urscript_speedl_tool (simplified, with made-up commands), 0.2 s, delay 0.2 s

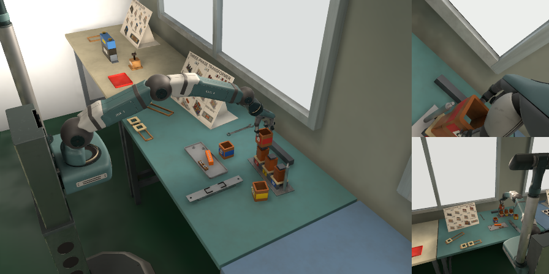R 256 956 1352, 3 100 -8, 92 1 40, 35, tips 15 12 124, 15 79 125, 6 45 63. Base. Camera 1994, 0 59 81, 100 1 0

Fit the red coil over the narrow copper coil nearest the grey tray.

speedl(in_tool([0.002, 0.002, 0.005, 0.00, 0.00, 0.00]), a=5)
rq_move(202)
set_thumb([0.000, 0.000, 0.000])
set_index([0.000, 0.000, 0.000])
set_middle([0.000, 0.000, 0.000])
set_base([0.000, 0.000, 0.00])
